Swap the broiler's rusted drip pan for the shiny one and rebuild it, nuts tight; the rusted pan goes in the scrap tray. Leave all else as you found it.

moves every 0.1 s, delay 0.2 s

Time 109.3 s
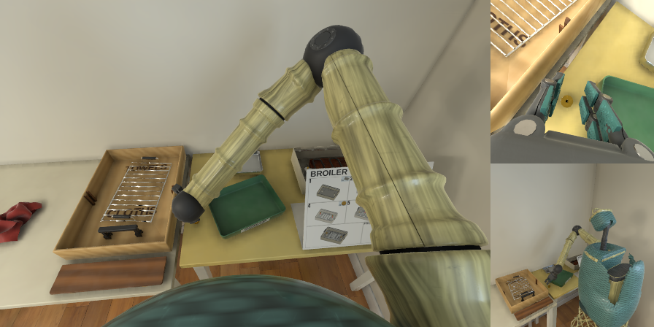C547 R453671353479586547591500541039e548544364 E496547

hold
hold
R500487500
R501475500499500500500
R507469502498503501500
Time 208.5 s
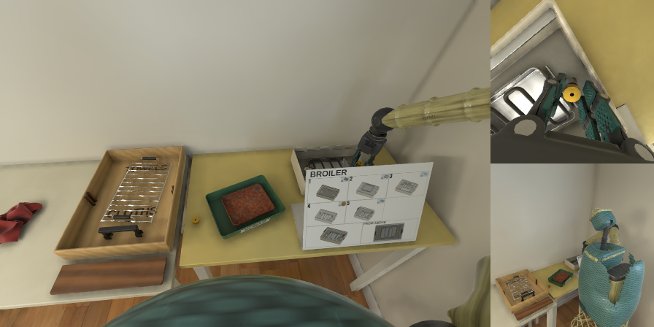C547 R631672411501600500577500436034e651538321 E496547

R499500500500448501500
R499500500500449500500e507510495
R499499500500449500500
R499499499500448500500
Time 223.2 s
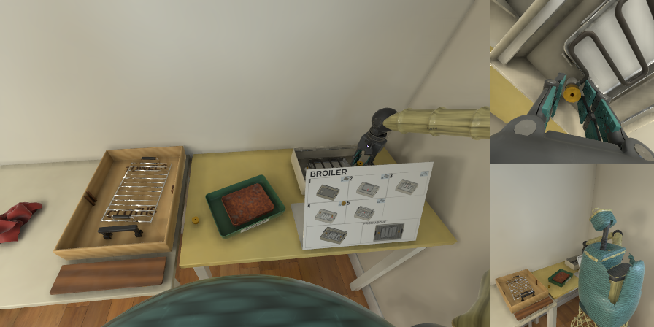C547 R630672412500600501430500571034e663555312 E496547

R500501498499502500500
R499502500500532499500e495492505
R500501500500547499500e492486508
R500501500500552499500
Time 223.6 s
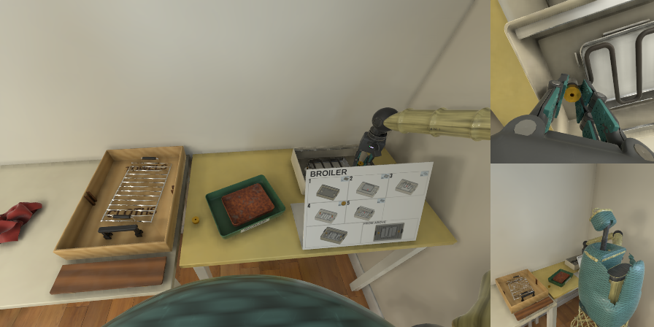C547 R630672411500600500415500553025e664556311 E496547

R500501500500554499500
R500501499500554500500
R500501499500553500500e493491507
R500501499499553500500
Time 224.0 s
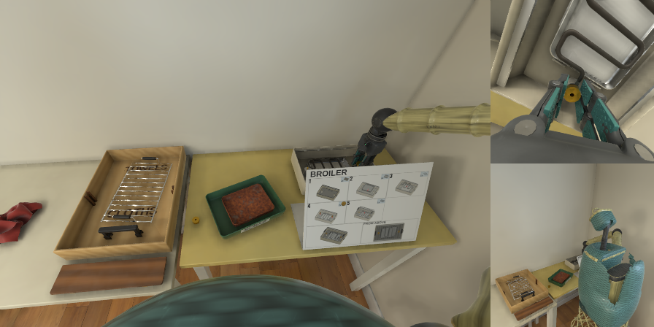C547 R630672411500600501475499597024e662552313 E496547

R500501499499553500500
R500501499499553499500
R500501499499553499500
R500502499500554499500
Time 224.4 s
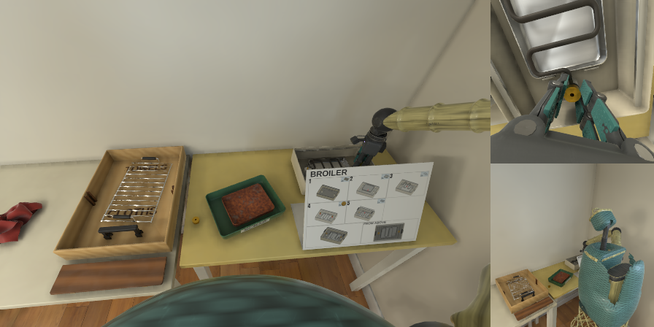C547 R631672411500600501551500586024e659548315 E496547

R500502499500553499500e490487507
R500502499500553499500
R500502499500552499500
R500502499499549499500
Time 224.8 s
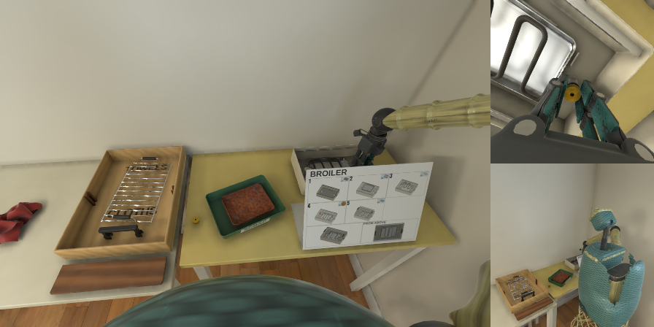C547 R631672412500600501597500525024e656543318 E496547

R500502499499548500500
R500502499500551499500e490491507
R500502499500554499500
R500502499500556499500
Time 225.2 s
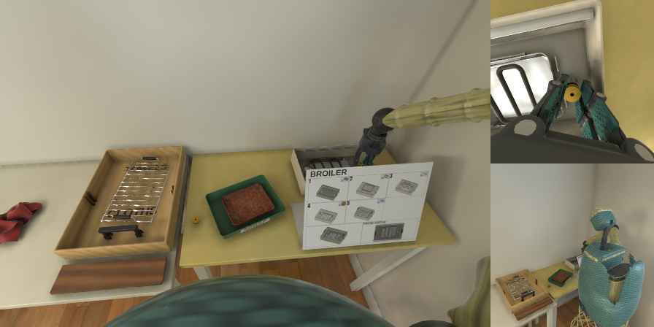C547 R631672411500600500589500454024e652538321 E496547

R500502499500556499500e479483514
R500502499499556499500
R500502499499556500500
R500502499499556499500e473483516
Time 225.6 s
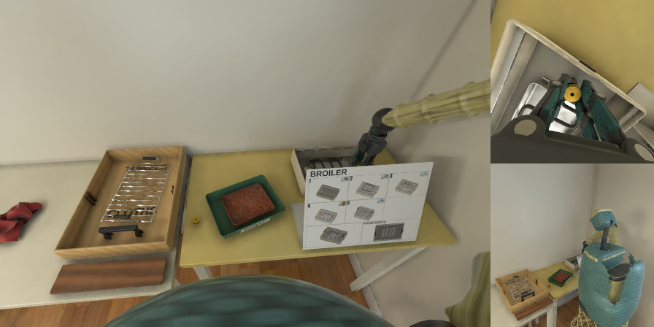C547 R631672411500600501527501404024e646533324 E496547

R500502499499555499500
R499501499499555499500
R500501499500554499500
R500502499500550499500
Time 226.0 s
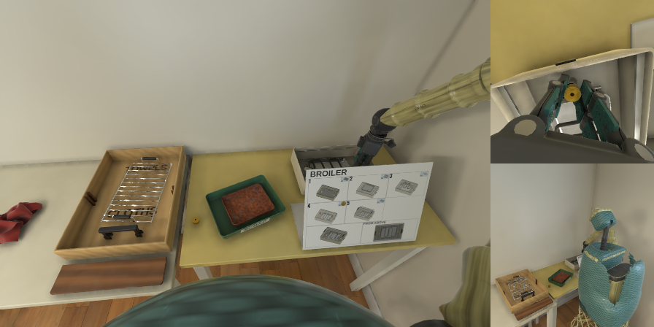C547 R631672411500600500448500414024e636526330 E496547

R500502499499540499500e474492514
R500502499499521499500
hold
R500502499500502499500
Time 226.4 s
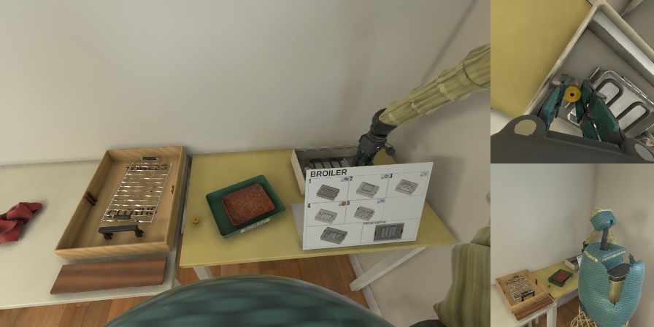C547 R631672411500600501409500459024e626521336 E496547

hold
hold
R499500500500500500500
hold
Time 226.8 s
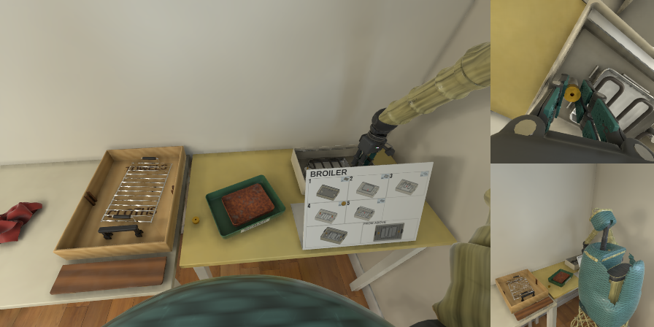C547 R631672411500600500406500465024e624521336 E496547

hold
hold
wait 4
R499501499500482500510
R499501499500463500509
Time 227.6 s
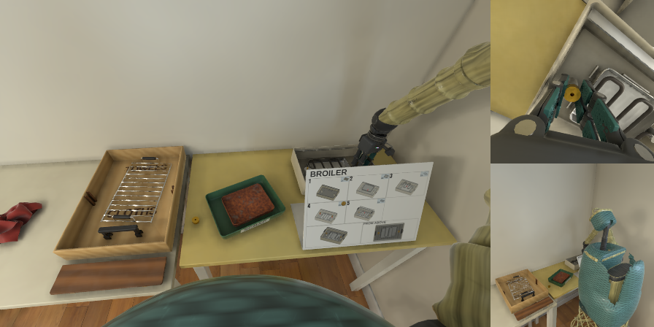C547 R631672411500600500406500465024e624521336 E496547

R500502499500452500500
R500502499500447500500
R499502499500445500500
R499502499500445500500e525516487
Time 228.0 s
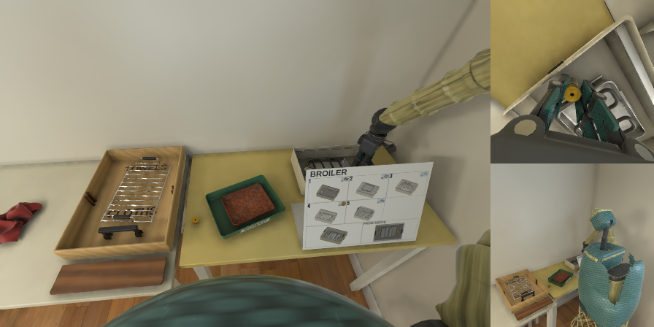C547 R631672411500600500431500428024e631523333 E496547

R500501499500445500500
R500500500500445501500
R500500500500446501500
R500499500500446500500e517515489
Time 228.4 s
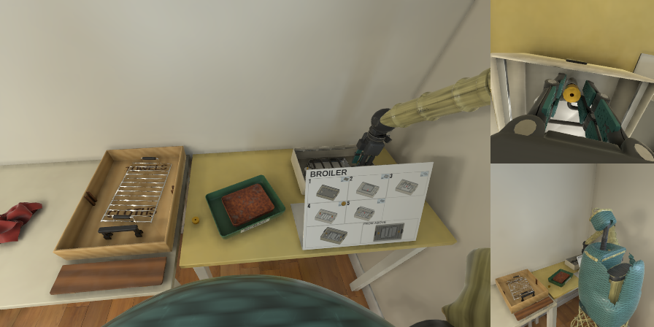C547 R630673411501600500505500400033e642530327 E496547

R499499500500446500500
R498500498500445500500
R499502496499445500500
R500502498499446500500e511513493
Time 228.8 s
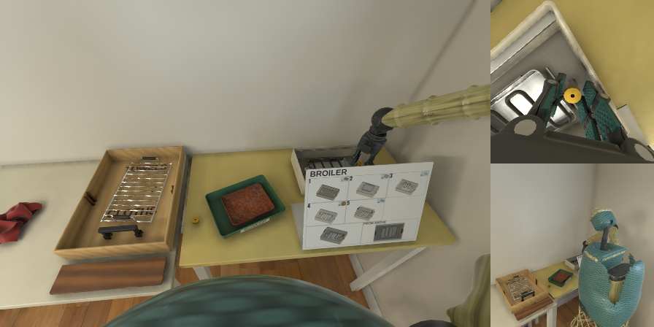C547 R631672412500600501576500435034e650537321 E496547

R500502500500446500500
R499502499500445500500
R499500499500446500500
R500500497499448500500
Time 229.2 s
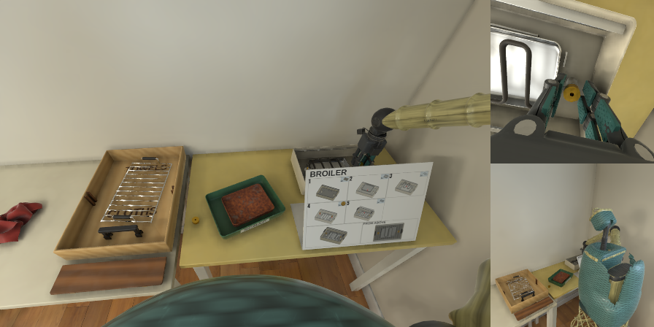C547 R631672411500600500600500501033e656543318 E496547

R501502495499448500500
R500502498500448501500
R500502500500448500500
R500502500500449500500
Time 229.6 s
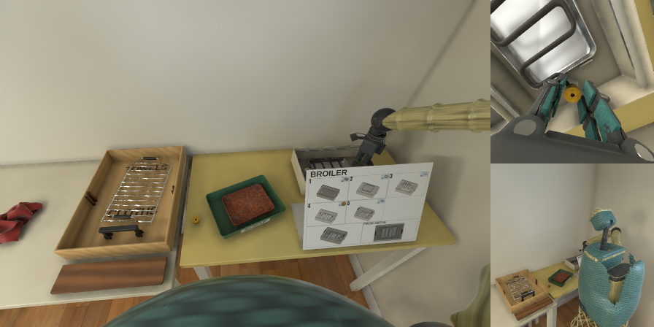C547 R631672411500600500562500579033e659548316 E496547

R499499501500448500500
R499498500500448500500
R499499499500448500500
R499500500500448500500
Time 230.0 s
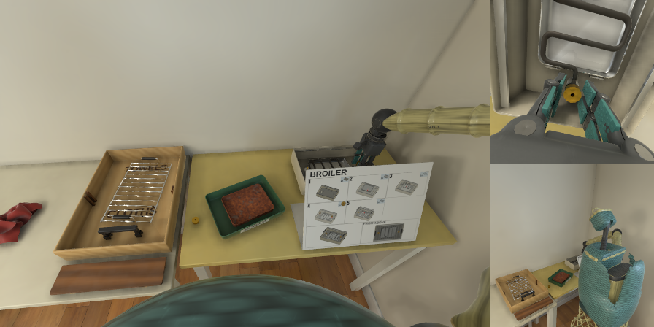C547 R631673411500600500489500599033e661552313 E496547

R499500500500450500500
R499500499500453500500
R500502496499474500486
R500502496499509500500
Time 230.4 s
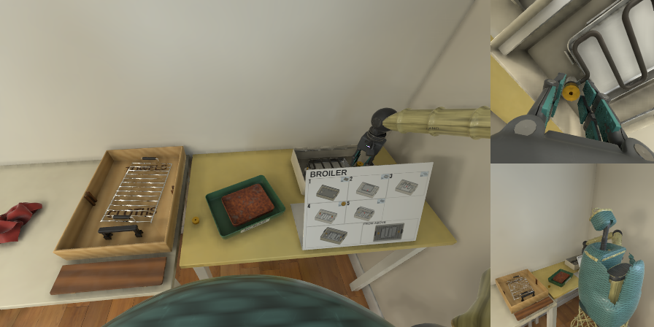C547 R630672412500600501423500564034e663555312 E496547

R500502498500535500500
R499502500500547499500e495491504
R500502499500552499500
R500502499500553499500
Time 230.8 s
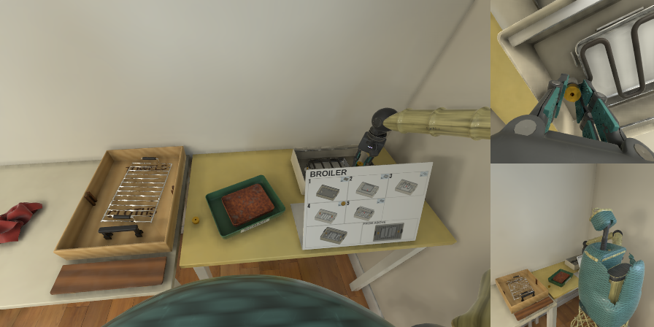C547 R631672411500600500424500565025e663555312 E496547

R500502499500553500490
R500502499500552500500
R500502499500553500500
R500502499500553500500
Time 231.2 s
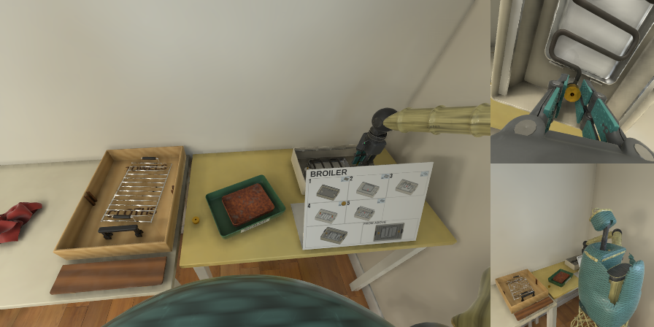C547 R631672411500600501480500598024e662551313 E496547

R500502499499553500500
R500503499499553499500
R499503499499553499500
R499503499500553499500e490487508
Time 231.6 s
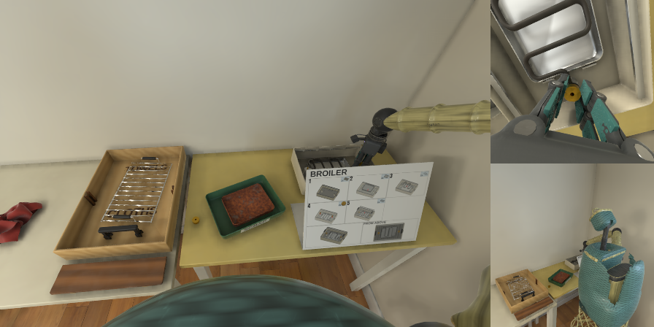C547 R631672411499600500561500579024e660548315 E496547

R500503499500553499500
R500503499499553499500
R500503498499551499500
R500503499499546499500
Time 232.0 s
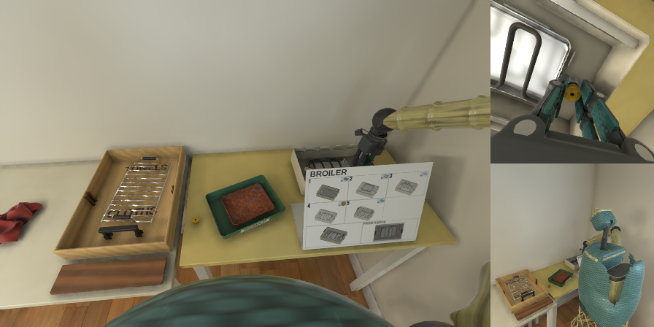C547 R631672411500600501599500514024e656544317 E496547

R500503499499542499500
R500503499500539499500
R500503499500537499500e487488509
R500503499499536499500
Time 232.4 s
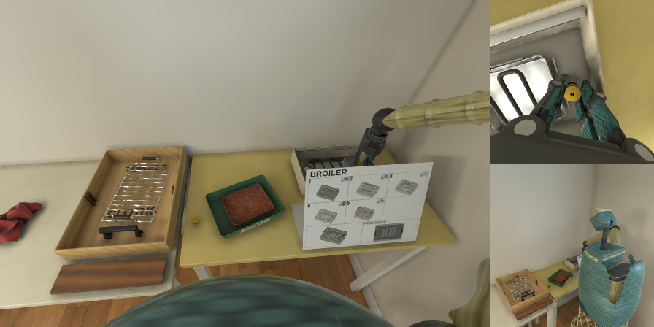C547 R631672411500600501586501448024e653539320 E496547

R500503499499535499500
R500503499499535499500
R500503499499536499500
R500503499499536499500
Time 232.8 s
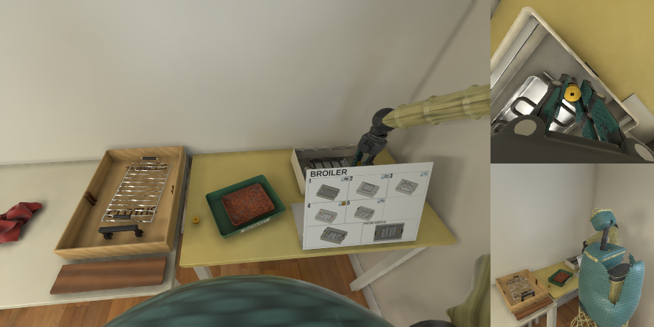C547 R631672411500600501548501412024e648535323 E496547

R500503499499536499500
R500503499499536500500e482489512
R500503499499536500500
R500503499499536499500
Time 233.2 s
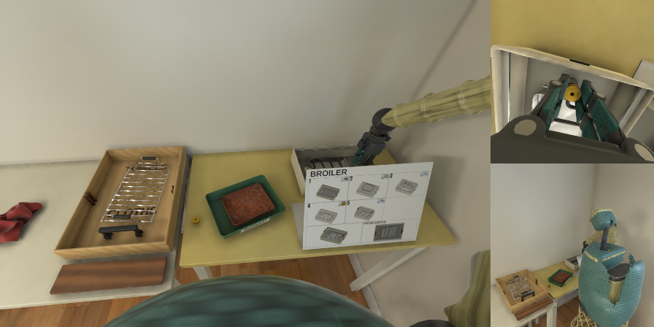C547 R631672411500600501499501400024e643531326 E496547

R500503499499536499500
R500502499499537500500
R500500500500495500500
hold
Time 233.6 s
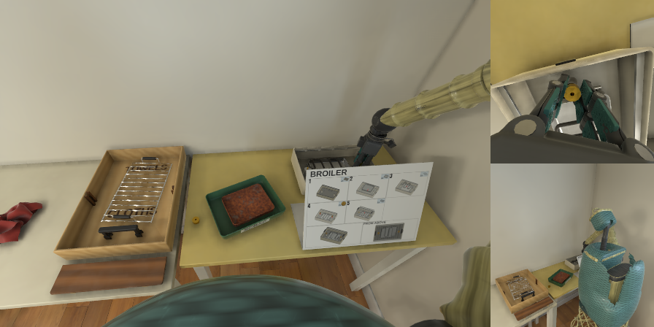C547 R631672411500600500451500413024e636526330 E496547

hold
R500500500500499500500
hold
R500500500500499500510
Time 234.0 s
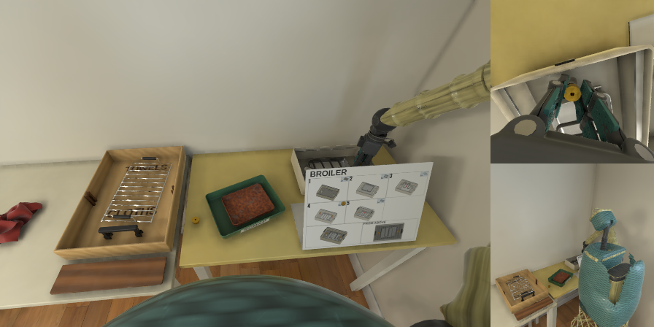C547 R630672411500600500454500411024e637527330 E496547

hold
hold
hold
R498498500
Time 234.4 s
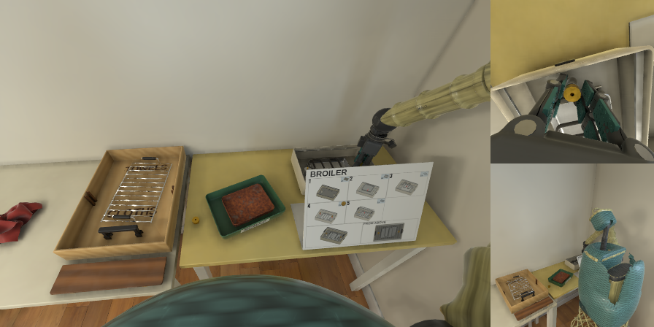C547 R631672411500600500454500411035e637527329 E496547

R499488500
R499476500
R496469498500498500500
R490470496500494500500
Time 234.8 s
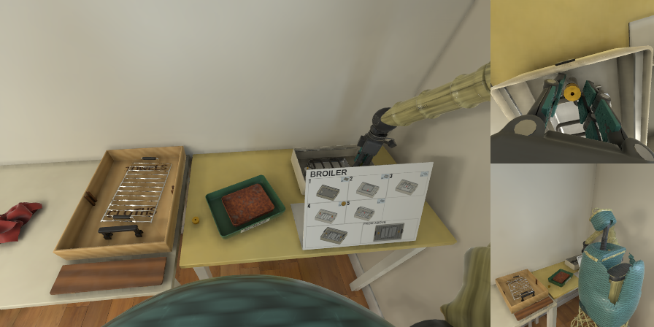C547 R631671411500600500455500411034e637526328 E496547

R475479492500484500500e495482493
R460490487500474499503e492485498
R451498483500468499500e492490501
R449501482499466500504e492493502
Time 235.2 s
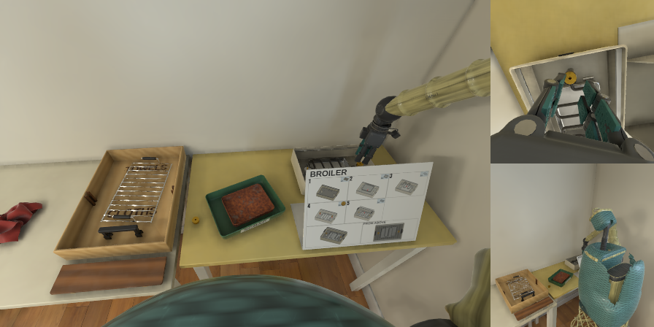C547 R626659410499600501465501406034e637518324 E496547

R448501481499465500500
R448501482500465500500
R448501482500465501500
R448501481499465501503
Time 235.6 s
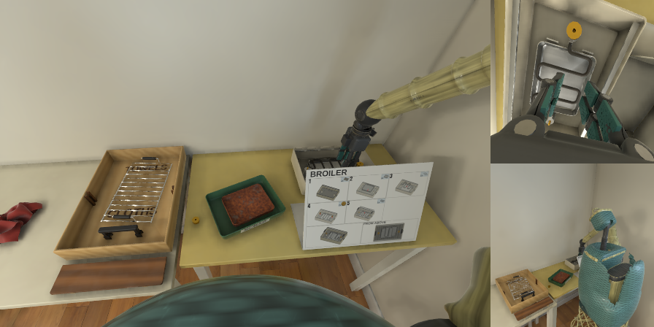C547 R604659402501600500515500401039e633514325 E496547

R448501481499465501500
R448502482500465500500
R448502482500465500500
R447501482500465501503
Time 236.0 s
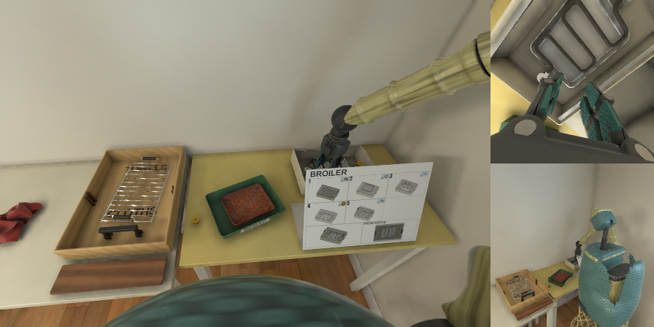C547 R582660394500600500563500422042e628513328 E496547

R448501482499466501500
R449502481499466501500
R448502482500465501500e475501516
R448502482500465501504
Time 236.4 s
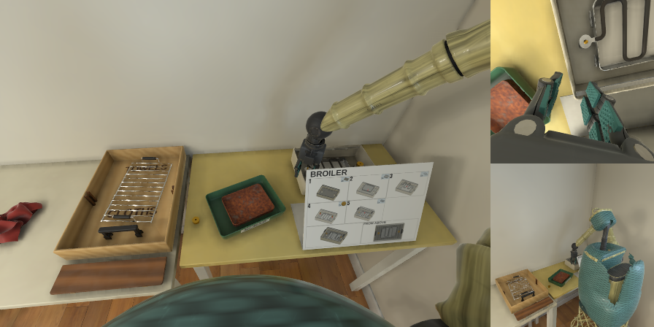C547 R560661386501600500593499464045e620513334 E496547

R447501482500465500500
R448501481500465500500
R449502482500465501500
R449502482499466501503
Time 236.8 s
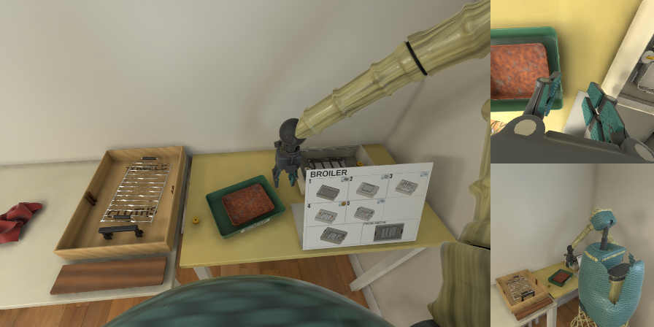C547 R537662378501600500599499517049e607514342 E496547

R449502482499466501500
R448501482500465501500
R448501482500465501500
R448501482500465500503
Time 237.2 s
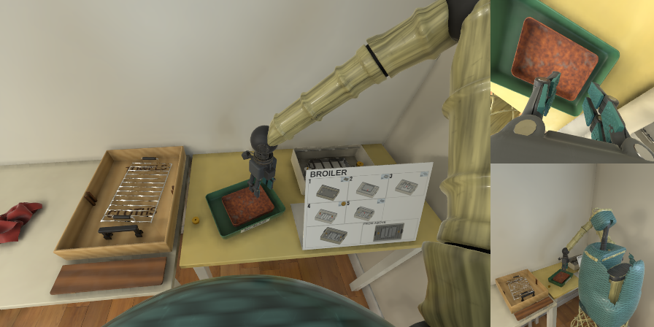C547 R515662370501600500577499564052e593517349 E496547

R449502482500465500500
R448502482499466501500
R448502481499466501500
R448501482500465501504
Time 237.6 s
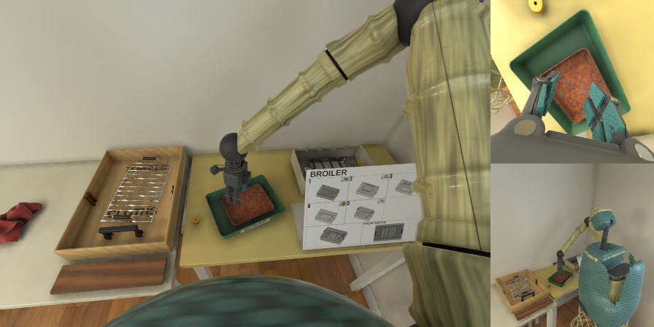C547 R493663363501600501533499594056e577521355 E496547

R449502482500465501500e459513507
R449503482500466501500e458512505
R456513484500470500500e460518506
R465523488500476500500
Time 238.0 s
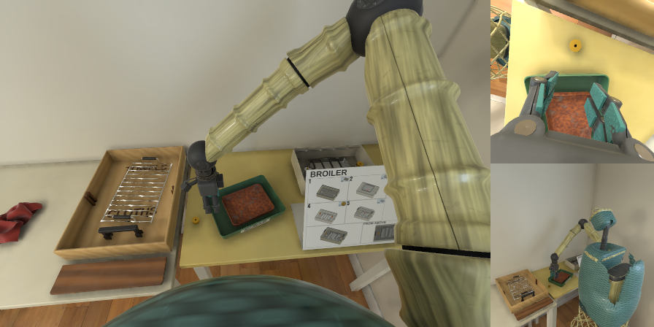C547 R470664355501600500482500598060e560526359 E496547

R480527492500486501500
R493523497500495501500
R500514500
hold
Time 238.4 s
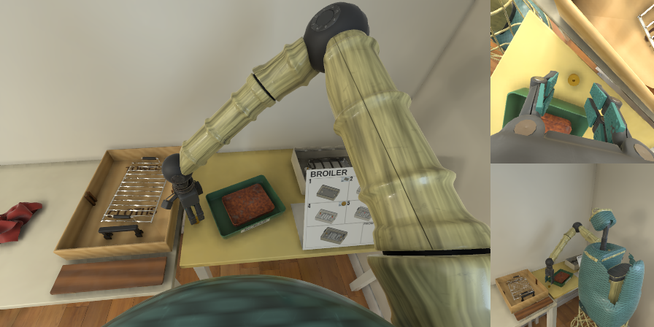C547 R455672349501600500449500586059e545535361 E496547

hold
hold
hold
hold
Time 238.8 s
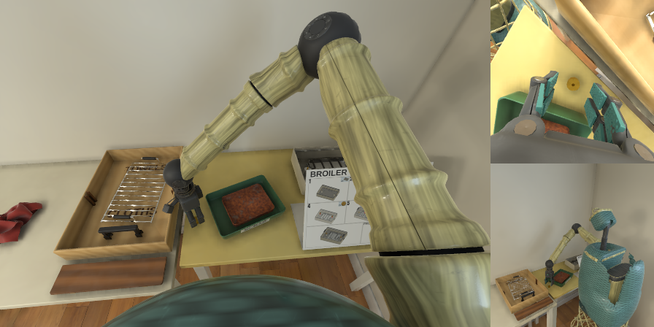C547 R455676349500600500448500585060e543538362 E496547

hold
R500500500
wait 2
R500509501500500500488
R500517502500500500481
R500520501
R500517500
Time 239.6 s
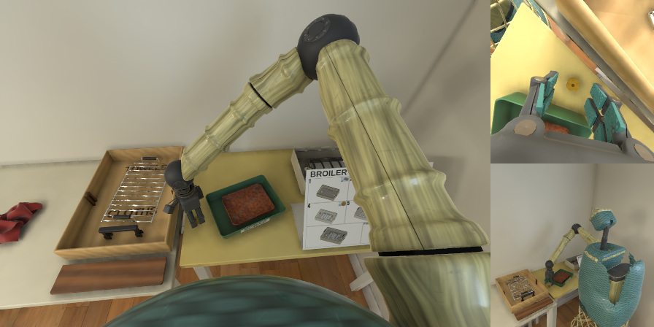C547 R455678350500600500448500586056e543539363 E496547

R500514500
R500511500
R500507500
hold
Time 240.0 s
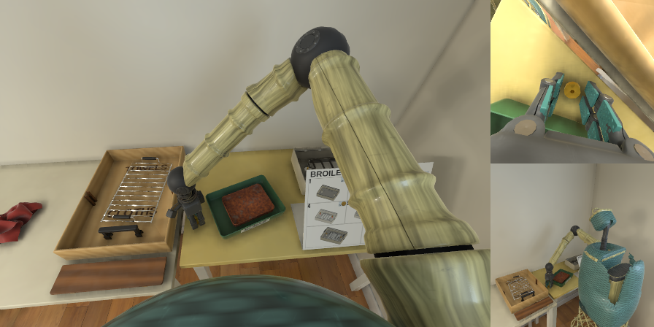C547 R455685350500600500448500586041e541544364 E496547

hold
R500499499500500500480
hold
R500500500
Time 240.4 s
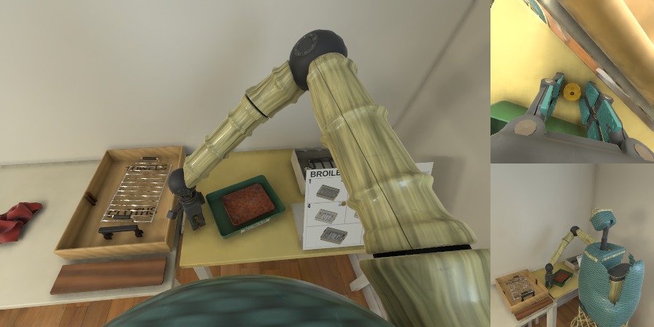C547 R455686350500600500448500586040e540545364 E496547

hold
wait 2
R500488500
R500476500
R503469502500498500500
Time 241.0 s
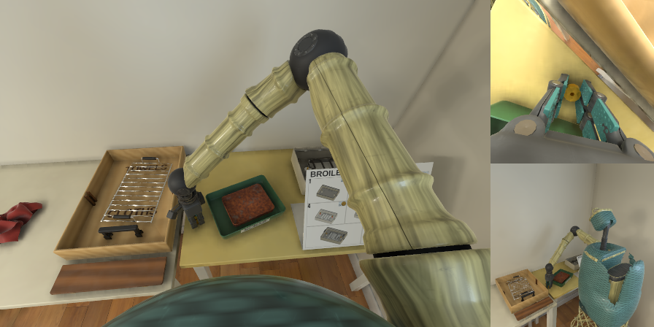C547 R455686350500600500448500586025e541545364 E496547

R509469505500496500500
R521473511499493500500
R533479518499489500500
R542484521499486500500
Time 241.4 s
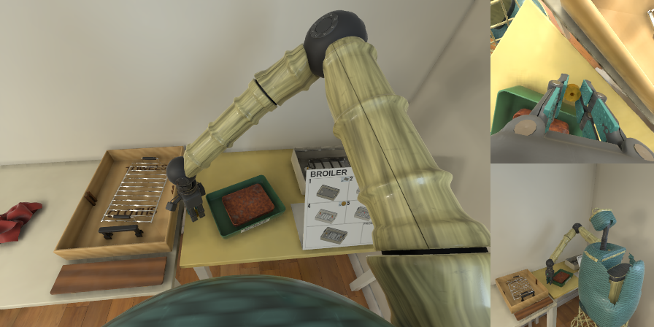C547 R458673352500600500445500583024e546537363 E496547

R546488523500484500500
R546489524500483500500e549492494
R546490524500483500500
R546489525500484499500
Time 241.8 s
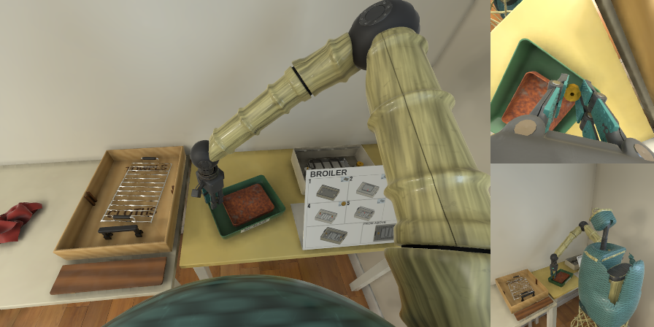C547 R476666361499600500428500569024e567533361 E496547

R547489524500484499500
R547489524500483500500
R547490524500483500500
R547489524500484499500
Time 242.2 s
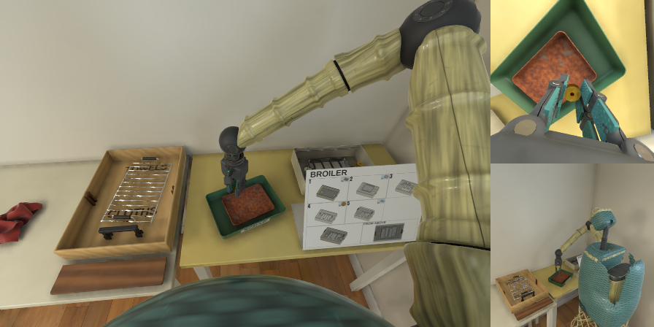C547 R496662372500600500413500549024e588531357 E496547

R547489525500484499500
R546489525500483500500
R546490524500483500500
R547490524500484500500
